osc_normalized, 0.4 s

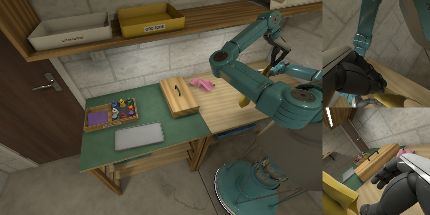R 464 -128 957, -62 75 -23, 77 64 -1, 44, tips 15 17 124, 21 76 125, 4 77 126. L 367 -35 1168, -6 3 -100, 39 92 0, 0, tips 12 -45 125, 22 -49 125, 3 -52 127. Base. Camera -122 677 1609, 65 -14 -75, -27 -96 -6

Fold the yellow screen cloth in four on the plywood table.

[-0.012, -0.023, 0.001, -0.030, -0.014, -0.171, 0.07, 0.000, 0.000, 0.000, 0.000, 0.000, 0.000, 0.000, 0.000, 0.000, 0.101, 0.085, -0.003, 0.002, -0.006, 0.453, 1.00, 0.000, 0.000, 0.000, 0.000, 0.000, 0.000, 0.000, 0.000, 0.000, 0.000, 0.000, 0.000]
